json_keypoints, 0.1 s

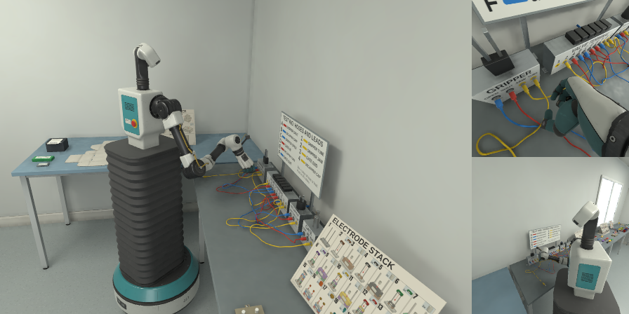R 415 -412 86, 40 23 -88, -7 -96 -29, 12, tips 17 28 106, 17 66 108, 6 43 74, -10 40 66, -21 39 59. Base. Camera -987 -1387 846, 74 56 -37, 62 -78 4
{"arm": {"points": [366.3, -440.4, 192.0, 415.9, -397.3, 90.3, 413.5, -427.6, 81.3], "thumb": [17.2, 27.9, 106.3], "index": [17.3, 65.9, 107.8], "middle": [6.3, 43.2, 74.4], "ring": [-9.6, 40.3, 66.0], "little": [-21.4, 39.3, 59.3]}, "base": [0.0, 0.0, 0.000]}

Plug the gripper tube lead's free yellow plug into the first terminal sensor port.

{"arm": {"points": [363.2, -419.9, 192.6, 396.4, -365.4, 89.7, 405.0, -395.0, 81.8], "thumb": [17.2, 28.4, 106.4], "index": [17.5, 65.1, 107.2], "middle": [6.3, 43.5, 74.0], "ring": [-9.7, 40.3, 65.3], "little": [-21.2, 39.4, 59.3]}}
